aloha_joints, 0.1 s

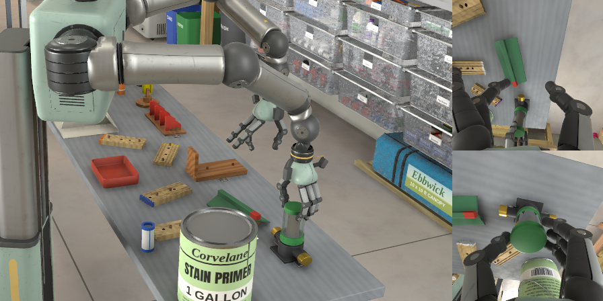R joints 94 -8 -132 57 -54 25 -149, 611 11 1008, 0 0 -100, 65 -76 0, 61, tips 0 -38 145, 23 32 146, 0 41 147, -23 34 147. L joints 105 39 -125 95 -65 13 -14, 536 268 1076, -7 -2 -100, 93 37 -7, 60, tips 0 40 145, 23 -103 129, 0 -38 147, -23 -103 129. Torso joints 935. Base. Camera 347 -1634 1901, 4 91 -41, 100 -1 6
[1.834, 0.689, -2.188, 1.665, -1.128, 0.223, -0.247, 0.48, 0.000, 0.040, 0.145, 0.023, -0.103, 0.129, 0.000, -0.038, 0.147, -0.023, -0.103, 0.129, 1.634, -0.136, -2.306, 0.998, -0.942, 0.429, -2.598, 0.48, 0.000, -0.038, 0.145, 0.023, 0.032, 0.146, 0.000, 0.041, 0.147, -0.023, 0.034, 0.147, 0.935, 0.000, 0.000, 0.000]

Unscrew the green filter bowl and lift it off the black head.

[1.834, 0.688, -2.187, 1.665, -1.128, 0.223, -0.247, 0.48, 0.000, 0.040, 0.145, 0.023, -0.103, 0.129, 0.000, -0.038, 0.147, -0.023, -0.103, 0.129, 1.598, -0.117, -2.226, 0.963, -1.019, 0.379, -2.341, 0.59, 0.000, -0.045, 0.145, 0.023, 0.044, 0.146, 0.000, 0.046, 0.147, -0.023, 0.043, 0.147, 0.935, 0.000, 0.000, 0.000]
